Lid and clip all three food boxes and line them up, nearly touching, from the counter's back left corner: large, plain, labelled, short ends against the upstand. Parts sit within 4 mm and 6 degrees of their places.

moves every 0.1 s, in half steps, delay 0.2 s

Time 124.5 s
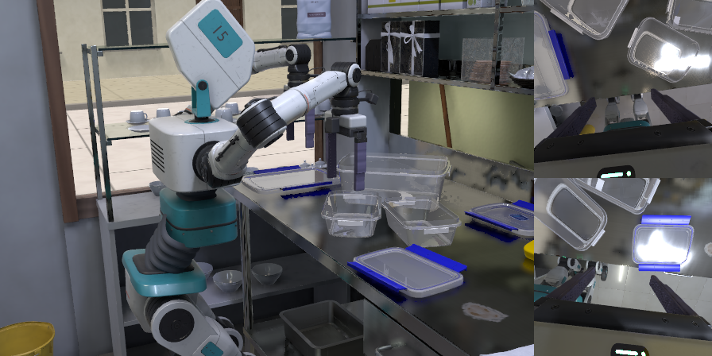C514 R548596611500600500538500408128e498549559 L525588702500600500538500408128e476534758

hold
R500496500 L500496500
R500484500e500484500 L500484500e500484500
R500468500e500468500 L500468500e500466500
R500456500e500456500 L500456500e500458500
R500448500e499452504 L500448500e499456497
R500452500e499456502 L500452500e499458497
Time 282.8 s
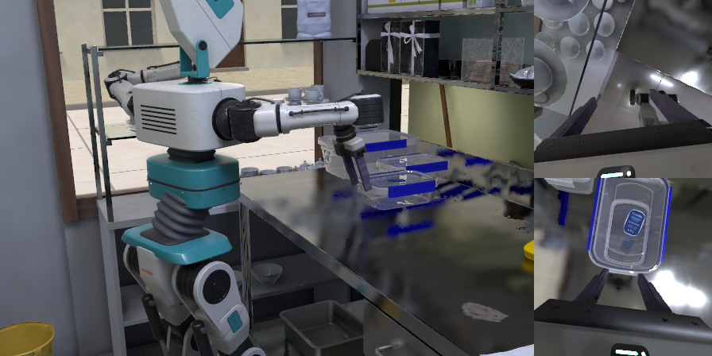C514 R578629718530594513538500408070e565555636 L439601790499600500582501442125e366548791

R580502533505500491500e499500523
R574500531505498491500e499502523
R561502524502498492500
R535500514502500494500
hold
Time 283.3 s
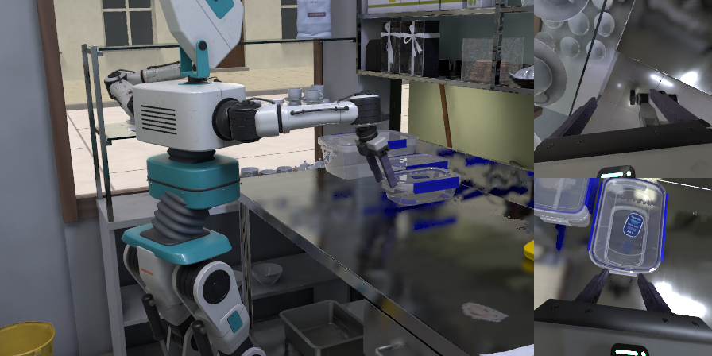C514 R599629728538591516539500408070e565556643 L439601790499600500582501442125e366548791

hold
hold
R525500514501502498500
R549500529502506494500
R559502532502504492500
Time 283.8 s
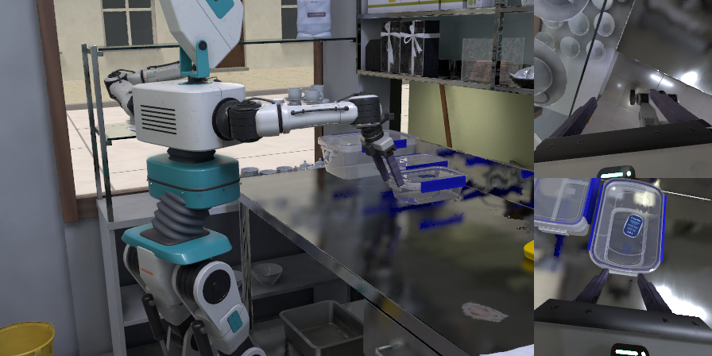C514 R604629729540590517539500408070e565556645 L439601790499600500582501442125e366548791

R557502525504500493500
R546500515504498495500
R528500509
R519500506501498498500
R518500504501496496500
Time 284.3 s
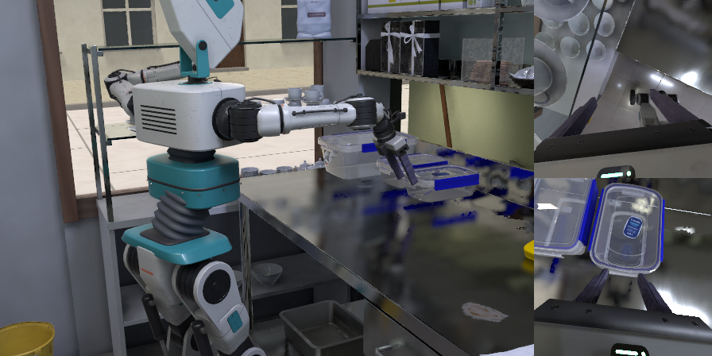C514 R618629736545588518537500407070e564559653 L439601790499600500582501442125e366548791

R512500502
hold
hold
hold
R489498496
R478492491
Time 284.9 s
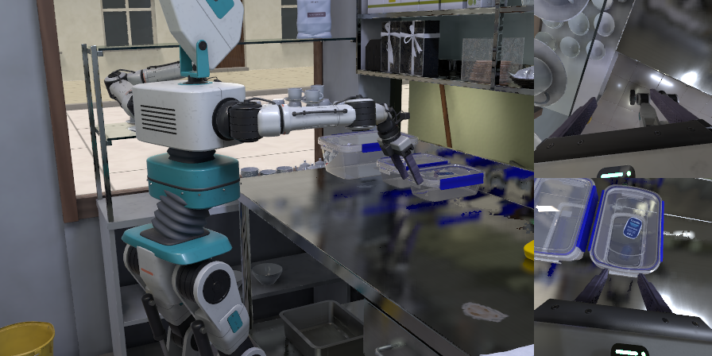C514 R621629736546587519539500408070e564560654 L439601790499600500582501442125e366548791

R469480486e504482474
R464470482499500502540e504474474 L500500500500500500503
R452466480499500502540
R443466475500500500540
R437466473500500500540
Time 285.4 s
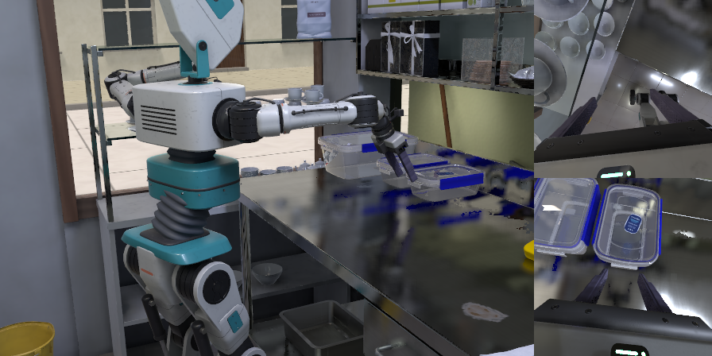C514 R615625734546587519539500408070e565556649 L439601790499600500582501442125e366548791

R437466473499500502540
R437466473497500501537
R441468474
R463480484e498482487
Re499490497
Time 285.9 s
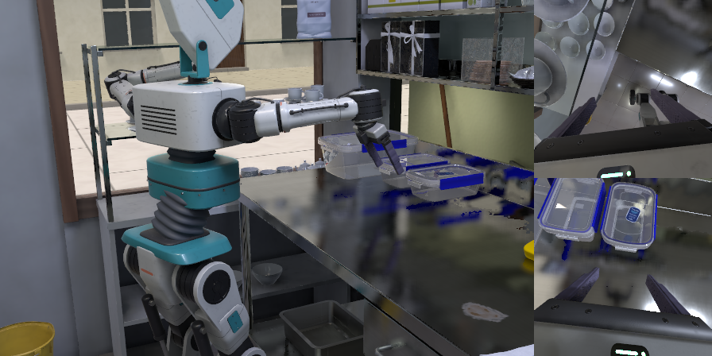C514 R598616727546587519539500408110e565551639 L439601790499600500582501442128e366548791

hold
hold
hold
hold
hold
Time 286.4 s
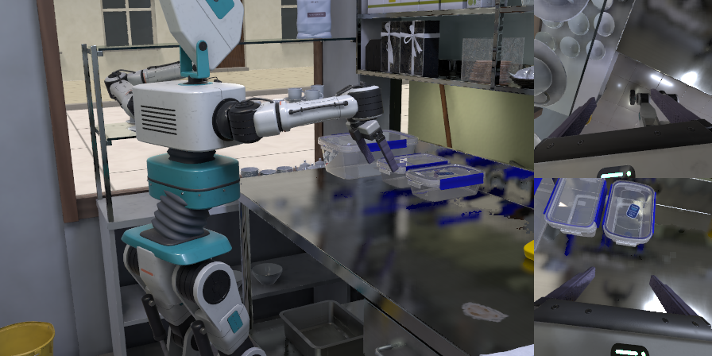C514 R594613725546587519539499408128e565550637 L439601790499600500582501442128e366548791

hold
hold
hold
hold
hold
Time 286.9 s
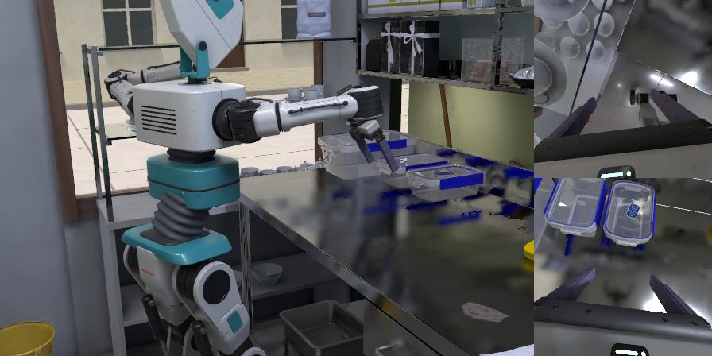C514 R594613725546587519539499408128e565550637 L439601790499600500582501442128e366548791

hold
hold
hold
hold
hold
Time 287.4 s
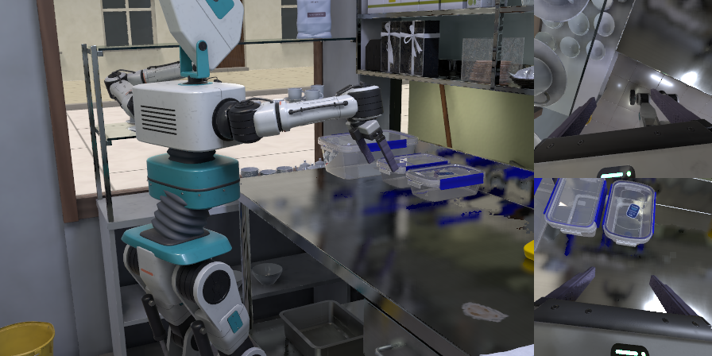C514 R594613725546587519539499408128e565550637 L439601790499600500582501442128e366548791

done
